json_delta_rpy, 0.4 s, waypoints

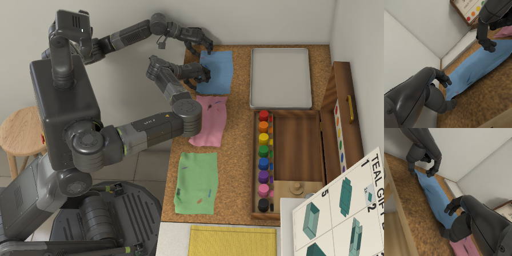R 534 143 27, 33 -9 -94, 93 18 31, 38, tips 15 20 124, 24 73 125, 6 73 125, -10 40 66, -22 39 60. L 612 304 26, 37 -10 -92, -80 47 -37, 38, tips 15 -20 125, 24 -73 126, 6 -74 125, -10 -40 66, -21 -39 60. Base. Camera 114 -1193 1433, 17 62 -77, 93 -36 -8

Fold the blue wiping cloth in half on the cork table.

{"right": {"position": {"x": -2.3, "y": 1.2, "z": 0.6}, "rotation": {"roll": 0.5, "pitch": 1.0, "yaw": 0.0}, "grip": 0.39, "thumb": {"thumb_x": 0.0, "thumb_y": 0.3, "thumb_z": 0.2}, "index": {"index_x": -0.1, "index_y": 0.1, "index_z": 0.0}, "middle": {"middle_x": 0.0, "middle_y": 0.1, "middle_z": 0.0}, "ring": {"ring_x": 0.0, "ring_y": 0.0, "ring_z": -0.1}, "little": {"little_x": 0.4, "little_y": -0.4, "little_z": -0.9}}, "left": {"position": {"x": -2.1, "y": 1.3, "z": 0.2}, "rotation": {"roll": 0.1, "pitch": 0.2, "yaw": 0.0}, "grip": 0.40, "thumb": {"thumb_x": -0.1, "thumb_y": 0.5, "thumb_z": -0.1}, "index": {"index_x": 0.0, "index_y": -0.1, "index_z": 0.0}, "middle": {"middle_x": 0.1, "middle_y": 0.5, "middle_z": -0.1}, "ring": {"ring_x": 0.0, "ring_y": 0.5, "ring_z": 0.3}, "little": {"little_x": 0.7, "little_y": 0.5, "little_z": 0.3}}, "base": {"forward": 0.1, "left": 0.0, "turn_left": 0.0}}
